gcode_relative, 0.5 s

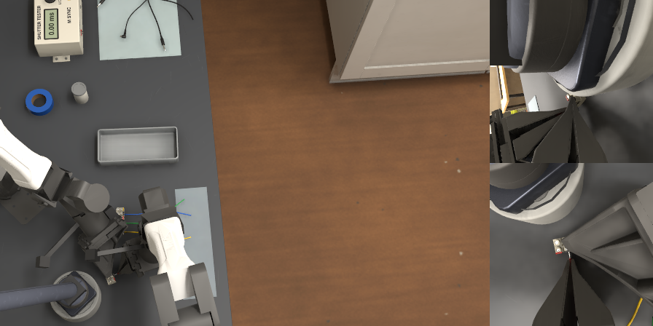R 104 -27 834, -32 13 -94, 40 92 -1, 2. L 78 -8 842, -6 -81 -58, 2 58 -81, 0. Camera -23 -363 2364, 30 19 -93, 68 -73 7

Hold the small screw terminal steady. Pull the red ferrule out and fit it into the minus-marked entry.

T1 G91 G1 X-4.1 Y1.4 Z0.0 A0.4 B-0.3 C0.0 S0.0
